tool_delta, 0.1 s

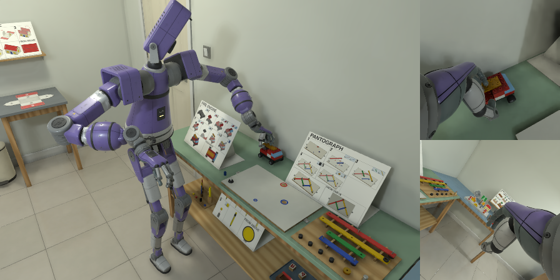R -179 691 913, 23 91 -34, 69 -40 -61, 42, tips 15 18 124, 24 75 125, 6 76 125, -10 40 66. L 331 901 1532, 11 94 -31, -85 -8 -53, 24, tips 16 -20 107, 16 -74 108, 6 -44 74, -10 -41 67. Base. Camera 981, 0 48 87, 100 1 0

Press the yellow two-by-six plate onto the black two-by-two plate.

R500499500500500500499t500500500i500500500r500500500 L472499492500500500501t501500500i500500501m500500500r500501501 B500500500
